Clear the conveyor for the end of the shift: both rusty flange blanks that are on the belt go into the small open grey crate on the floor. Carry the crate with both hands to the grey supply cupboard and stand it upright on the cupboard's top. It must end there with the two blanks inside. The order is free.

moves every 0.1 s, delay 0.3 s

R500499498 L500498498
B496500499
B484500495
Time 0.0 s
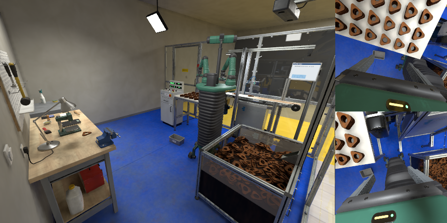C520 R728605853500600500572500431110e734484795 L653598943500600500572500431110e656490875

B469500491
B457500488
B449499485
B444499484
B445500484
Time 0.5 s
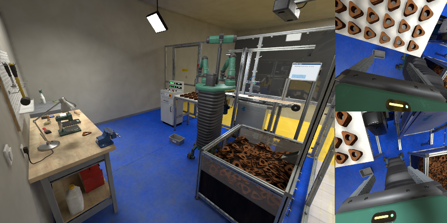C520 R724606846499600499571500429110e729484789 L651598939499600499571500429110e652490870

B450500485
B460500488
B473500492
hold
B504498500
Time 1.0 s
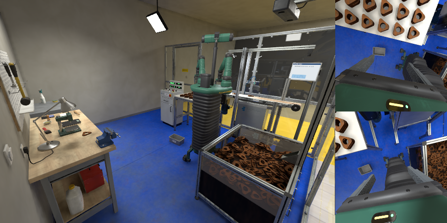C520 R705605820500600500567500425110e709484765 L637597916500600500567500425110e637490851

B519494501
B532490500
B543486500
B551484501
B555483501
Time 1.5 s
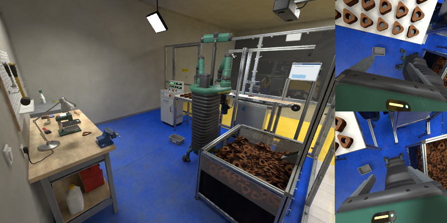C520 R706605820501600500566499425110e707484762 L639597917501600500566499425110e636490848

B555483500
B551484500
B543487501
B532490500
R493497497 B518494500
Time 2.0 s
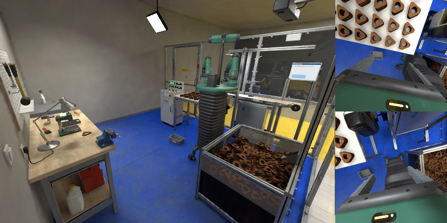C520 R733606831500600500566500425110e734484773 L667597928500600500566500425110e663490860

hold
hold
hold
hold
hold
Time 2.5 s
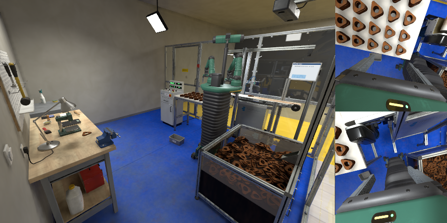C520 R747606837500600500566500425110e747484779 L681597934499600499566500425110e676490866

hold
hold
hold
hold
hold
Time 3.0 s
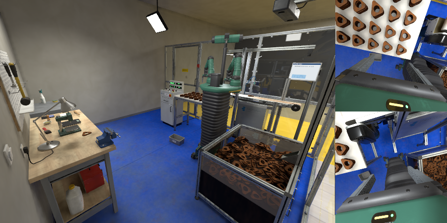C520 R746606838500600499566500425110e748484779 L680598934500600499566500425110e676490866

R506500496500501499500 L507500496
R516502494501503498500 L518502494
R528504490501506496500 L531504490501501499500
R537505486501508495496 L540506486502502498500
R543506483502509494500 L545507483
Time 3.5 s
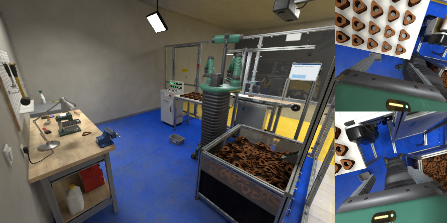C520 R747606837501600500566499425110e748484779 L680598933500600500566500425110e676490866

R546506482502510493494 L547507482501501498500
R547506482502510492500 L548507482501502498500
R547507482502510492500 L548508483502502498500
R547507484502509492500 L548508483501502498500
R547507486502508493496 L548508484501502498500
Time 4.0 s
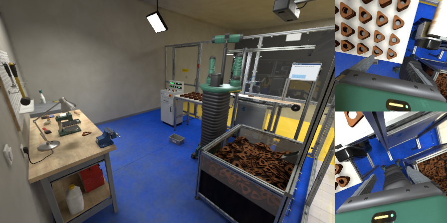C520 R767609830510600501554496416104e750484777 L701602927502600501565500424110e683489863

R548508489503506494500 L548508484502501498500
R549508492503503494500 L548508483501501498500
R549509496504500495500 L548507483501502497500
R548509501505497496500 L547508483
R547510509506493498500 L548508483502502498500
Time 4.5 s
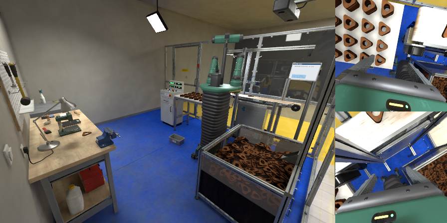C520 R795615822523597503539494408100e755485778 L730608918505600504562500422110e692491863

R545510515506489499500 L548508483502502498500
R541510517506487500500 L546507484502501498500
R535509516506487501500 L541506485501501498500
R526506512505490500500 L532505488501501498500
R516503509504494500500 L521503491501501498500
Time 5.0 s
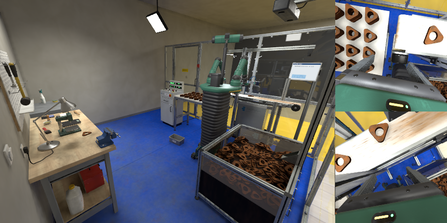C520 R820621827525596514549500413100e770492781 L756613909508599506559500420110e704495863

R506500505503497500500 L509500495
hold
hold
hold
hold
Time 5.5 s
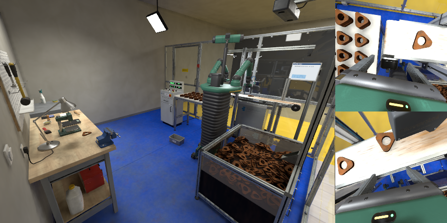C520 R831624831521595523560506420100e784498776 L769616905510599507559500419110e712500862

hold
R499498500
L499497499
hold
L498498499
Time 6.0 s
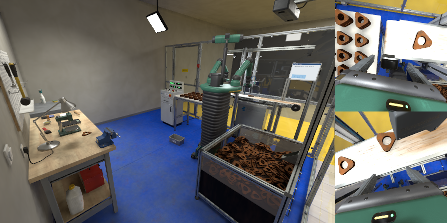C520 R830624832521595524560507420100e784498776 L769615905511599507558500419110e712500862

hold
R499498499
R500499502 L500499499
R501500507499499500500 L502499498
R503502514499498501500 L505500497
R507503522499497502500 L508501497
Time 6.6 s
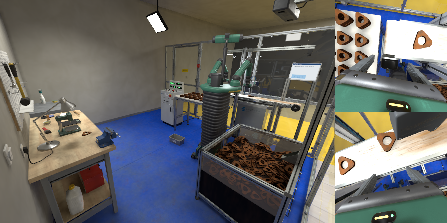C520 R830623832521595524560507420100e784498776 L768615905511599507558500419110e712499862

R509505528499496502500 L510501496
R509505532499496502500 L513502495501501499500
R509505533498496503500e518528514 L516502494
R510505533498497503500 L518502493
R513506531499499502500 L520503493
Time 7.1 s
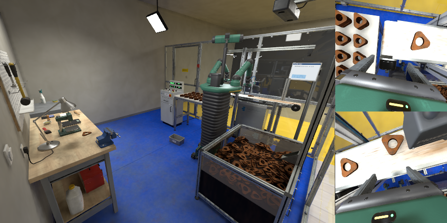C520 R832625839518596523562507422100e789504780 L771616904511599507558500419110e714501862

R514508531499502501500 L521504492500501499500
R515509527498507501500 L521504492
R517509520498512500500 L521503493501501499500
R517508512498516499500 L521503493
R515506505498518498500 L520503492501500499500
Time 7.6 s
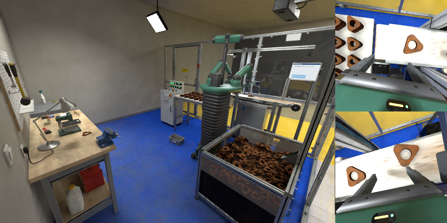C520 R839629857512597520565507425100e796520790 L781618901511599508558500418110e720505861

R513505500498518497500 L520503491501501498500
R512504497498517496500 L521503492
R512503496499517496500 L521503492
R513502495499517495500 L520503493
R513501493499516494503 L519503493501501499500
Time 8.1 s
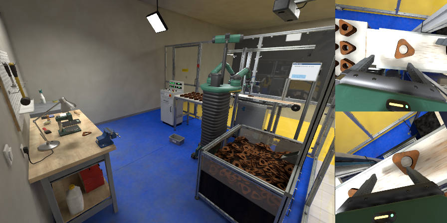C520 R849635865517598511540503409100e794533801 L795621897513599509556500417110e727511859

R512499491500516492500 L517502494
R511497489501515491504 L514501494
R510495488501513490500 L510501495500500499500
R508495490500510491500 L508500496
R504496493500507494500 L505500497
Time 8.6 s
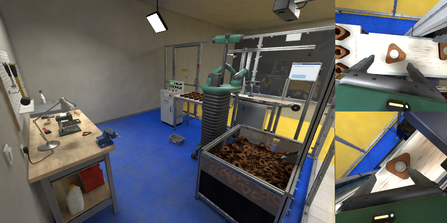C520 R856637862528596502510499401103e791537806 L806623893514599510555500417110e733518857

R502497496500504496500 L503499499
hold
L499499499
hold
hold
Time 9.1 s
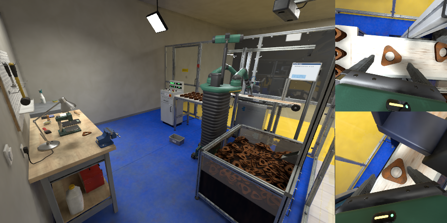C520 R860636858540592497493500400106e787535809 L810624892514599510555500417110e736522857

hold
hold
R498498498 L498498499
hold
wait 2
R499500499 L499504499
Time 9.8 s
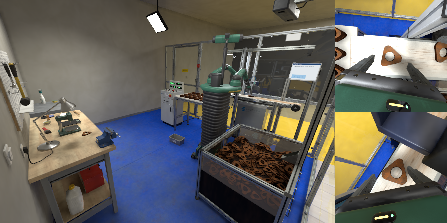C520 R861636858540591497493500400106e787534809 L811624892515598510555500417110e736522856

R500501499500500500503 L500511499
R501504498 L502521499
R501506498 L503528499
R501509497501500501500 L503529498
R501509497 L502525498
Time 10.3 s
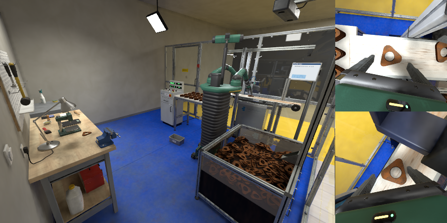C520 R861636858541591497493500400106e787535809 L811626891514598510555500417110e737523857

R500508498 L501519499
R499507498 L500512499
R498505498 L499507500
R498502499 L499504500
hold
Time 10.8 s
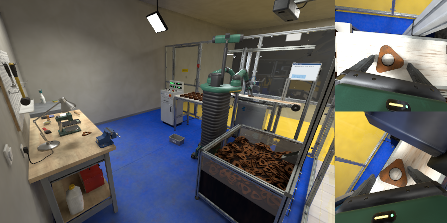C520 R862641857539592497493500400109e788538809 L813641891514599509555500417110e740533858

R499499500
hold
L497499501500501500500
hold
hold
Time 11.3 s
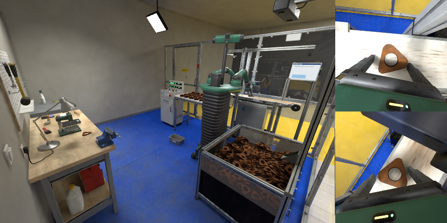C520 R862643856539592497493500400108e789539809 L813644891515598509555500417110e741535858

L503500499
R499500500500500499460 L508500497501501500460
R499500500500500500460 L507500497501501500460
R499500500500500500460 L502500499500500500460
R499500500500500500460 L499500502500500500460
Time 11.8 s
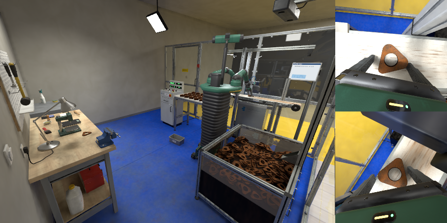C520 R862643856539592497493500400108e789540809 L814644891515598509554500416110e741536858

R499500500500500500490 L498500502501500500490
R499500500500500500490 L498500502501500500490
R499500499500500500490 L499500502500500500490
hold
hold
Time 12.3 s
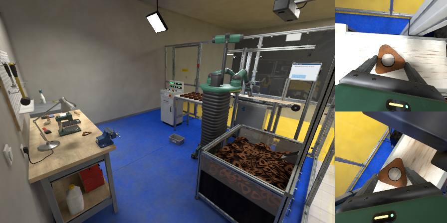C520 R862643856540592497493500400091e789540809 L816644889515598510554500416091e742538857

hold
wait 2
R499497501 L498499500
R497494503 L498498500
R493490508501497503500 L499495500
R488488511502493505500 L499492499
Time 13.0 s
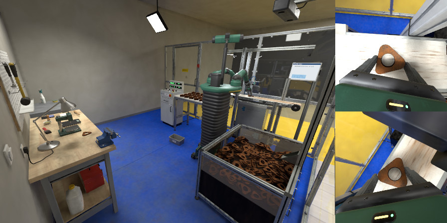C520 R862643856540592497493500400091e789540809 L816644890515598509554500416091e742538857

R485489512502489507500 L498488499
R482491510501486508500 L494486498500501500500
R484491508501484507500 L487486497500503501500
R486490506500483505500 L479487497499505503500
R487490505500482504500 L474489498498506504500
